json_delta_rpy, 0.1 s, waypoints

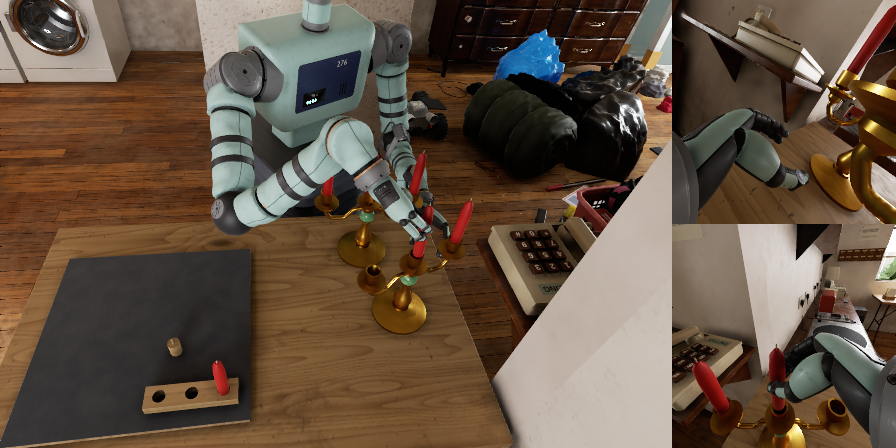R 582 -148 268, 36 61 -70, 87 -49 2, 13, tips 12 25 104, 18 50 105, 4 51 105. L 513 -6 63, 45 -84 -29, -88 -47 0, 53, tips 13 -6 104, 18 -71 106, 3 -72 106. Base. Camera 884 -623 790, -53 47 -71, 61 79 7

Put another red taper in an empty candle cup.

{"right": {"position": {"x": 0.0, "y": 0.0, "z": -10.0}, "rotation": {"roll": 0.4, "pitch": -0.1, "yaw": 0.0}, "grip": 0.00, "thumb": {"thumb_x": 0.0, "thumb_y": 6.6, "thumb_z": -1.2}, "index": {"index_x": -0.3, "index_y": -4.3, "index_z": -1.2}, "middle": {"middle_x": -0.4, "middle_y": -3.6, "middle_z": -1.5}}, "left": {"position": {"x": 0.0, "y": -0.4, "z": -0.1}, "grip": 0.66, "index": {"index_x": 0.0, "index_y": -0.2, "index_z": 0.0}, "middle": {"middle_x": 0.0, "middle_y": -0.2, "middle_z": 0.0}}}
